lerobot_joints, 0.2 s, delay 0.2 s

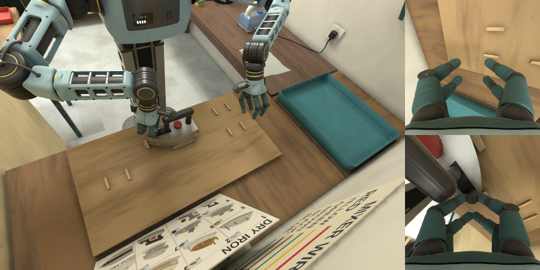R joints 68 46 -81 117 -105 93 -73, 394 -147 896, -4 -4 -100, 79 -61 -1, 16, tips 18 -17 131, 19 16 131, -19 6 128, -19 -6 128. L joints 89 63 -100 119 -119 67 -116, 503 230 934, 43 0 -91, -91 0 -43, 40, tips 19 28 131, 19 -28 131, -19 -28 131, -19 28 131. Torso joints 710. Base. Camera 803 -249 1507, -42 36 -83, 49 86 13
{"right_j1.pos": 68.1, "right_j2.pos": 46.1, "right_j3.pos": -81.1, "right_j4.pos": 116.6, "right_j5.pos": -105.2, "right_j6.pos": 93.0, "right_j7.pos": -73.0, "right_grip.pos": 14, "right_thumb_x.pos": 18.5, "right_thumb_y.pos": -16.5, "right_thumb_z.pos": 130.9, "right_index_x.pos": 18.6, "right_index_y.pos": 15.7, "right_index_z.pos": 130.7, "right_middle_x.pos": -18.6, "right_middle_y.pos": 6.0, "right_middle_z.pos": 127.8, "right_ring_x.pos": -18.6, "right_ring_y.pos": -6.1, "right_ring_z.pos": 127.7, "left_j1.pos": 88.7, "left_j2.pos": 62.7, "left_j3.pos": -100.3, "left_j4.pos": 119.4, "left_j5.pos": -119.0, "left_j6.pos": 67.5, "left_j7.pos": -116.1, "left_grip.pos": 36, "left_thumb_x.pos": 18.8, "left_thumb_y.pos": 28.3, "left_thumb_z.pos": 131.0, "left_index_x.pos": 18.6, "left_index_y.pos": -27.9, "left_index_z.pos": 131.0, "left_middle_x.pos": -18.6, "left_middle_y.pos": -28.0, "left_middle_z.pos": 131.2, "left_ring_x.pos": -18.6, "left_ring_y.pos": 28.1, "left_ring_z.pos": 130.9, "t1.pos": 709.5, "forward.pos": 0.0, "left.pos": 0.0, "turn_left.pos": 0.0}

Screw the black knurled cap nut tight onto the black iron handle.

{"right_j1.pos": 67.6, "right_j2.pos": 46.3, "right_j3.pos": -80.6, "right_j4.pos": 116.9, "right_j5.pos": -105.2, "right_j6.pos": 93.1, "right_j7.pos": -66.5, "right_grip.pos": 1, "right_thumb_x.pos": 18.6, "right_thumb_y.pos": -13.5, "right_thumb_z.pos": 129.9, "right_index_x.pos": 18.6, "right_index_y.pos": 11.7, "right_index_z.pos": 129.7, "right_middle_x.pos": -18.6, "right_middle_y.pos": 4.0, "right_middle_z.pos": 126.8, "right_ring_x.pos": -18.6, "right_ring_y.pos": -4.1, "right_ring_z.pos": 126.7, "left_j1.pos": 88.7, "left_j2.pos": 62.7, "left_j3.pos": -100.3, "left_j4.pos": 119.4, "left_j5.pos": -119.0, "left_j6.pos": 67.5, "left_j7.pos": -116.1, "left_grip.pos": 36, "left_thumb_x.pos": 18.8, "left_thumb_y.pos": 28.3, "left_thumb_z.pos": 131.0, "left_index_x.pos": 18.6, "left_index_y.pos": -28.4, "left_index_z.pos": 130.8, "left_middle_x.pos": -18.6, "left_middle_y.pos": -28.5, "left_middle_z.pos": 131.0, "left_ring_x.pos": -18.6, "left_ring_y.pos": 28.3, "left_ring_z.pos": 130.9, "t1.pos": 709.5, "forward.pos": 0.0, "left.pos": 0.0, "turn_left.pos": 0.0}
